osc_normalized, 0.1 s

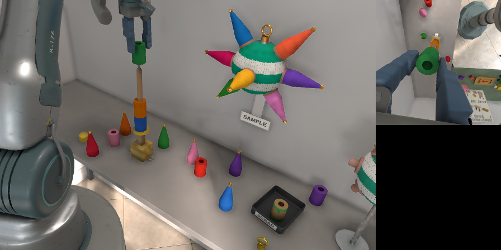R 552 244 463, 1 0 -100, -97 26 -1, 43. Base. Camera -108 -385 799, 70 43 -57, 56 -83 7

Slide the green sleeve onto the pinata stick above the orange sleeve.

[0.000, 0.000, -0.045, 0.000, 0.000, 0.000, 0.11, 0.000, 0.000, 0.000]
